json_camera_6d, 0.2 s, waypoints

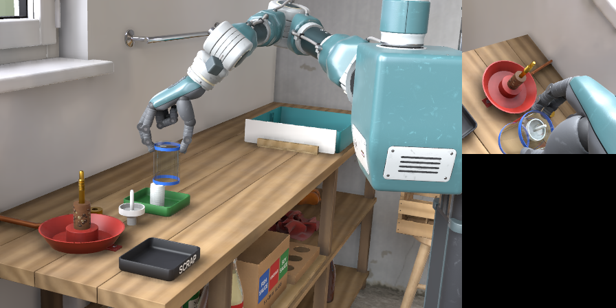R -122 -17 1299, -6 97 24, -100 -7 1, 44, tips 15 18 124, 24 76 125, 7 78 125, -10 42 57, -22 42 52. Base. Camera 502, 4 -97 -25
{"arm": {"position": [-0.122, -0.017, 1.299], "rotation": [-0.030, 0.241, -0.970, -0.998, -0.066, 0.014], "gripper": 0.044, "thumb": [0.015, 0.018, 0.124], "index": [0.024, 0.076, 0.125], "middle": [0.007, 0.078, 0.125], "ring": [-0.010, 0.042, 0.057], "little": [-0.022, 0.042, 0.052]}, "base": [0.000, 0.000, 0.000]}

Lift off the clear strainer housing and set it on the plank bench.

{"arm": {"position": [-0.115, 0.038, 1.314], "rotation": [-0.021, 0.247, -0.969, -0.998, -0.058, 0.007], "gripper": 0.029, "thumb": [0.016, 0.036, 0.121], "index": [0.023, 0.067, 0.124], "middle": [0.006, 0.068, 0.123], "ring": [-0.010, 0.043, 0.056], "little": [-0.021, 0.041, 0.052]}, "base": [0.000, 0.000, 0.000]}
